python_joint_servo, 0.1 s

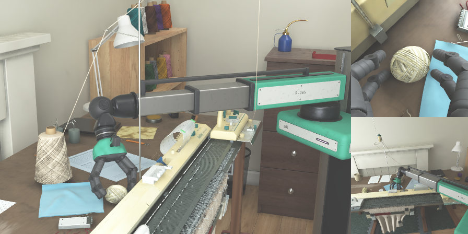R joints 3 178 171 34 -89 -4, 889 91 32, 4 56 -83, 100 -1 5, 71, tips 19 -43 147, 18 43 146, -18 43 147, -18 -43 147. Torso joints 661. Camera 1356 1301 616, -46 -85 -27, -88 47 1
arm.servo_j([0.056, 0.178, 0.171, 0.594, -1.557, -0.066])
arm.gripper.move(0.071)
arm.move_thumb(0.019, -0.043, 0.147)
arm.move_index(0.018, 0.043, 0.146)
arm.move_middle(-0.018, 0.043, 0.147)
arm.move_ring(-0.018, -0.043, 0.147)
torso.move(0.661)

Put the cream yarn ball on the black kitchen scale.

arm.gripper.move(0.051)
arm.move_thumb(0.019, -0.031, 0.147)
arm.move_index(0.018, 0.031, 0.146)
arm.move_middle(-0.018, 0.031, 0.147)
arm.move_ring(-0.018, -0.031, 0.147)
